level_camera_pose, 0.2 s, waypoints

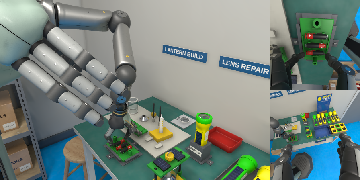R -74 103 272, 58 73 35, 48 3 -88, 126, tips 0 -75 145, 23 74 147, 0 74 147, -23 74 147. L -82 542 698, -9 99 13, -82 0 -57, 55, tips 0 37 145, 23 -99 133, 0 -36 146, -23 -101 130. Base. Camera 587, -1 41 91, 100 2 0
R481526318558573535548503412126t500500500i500500500m500500500r500500500 L479636424491599513418500443055t500500500i500500500m500500500r500500500 B500500500

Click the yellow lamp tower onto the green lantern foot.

R482526318558573535548503412126 L479633424491599513419501442049t500496500i500496496m500504500r500498499 B500500499
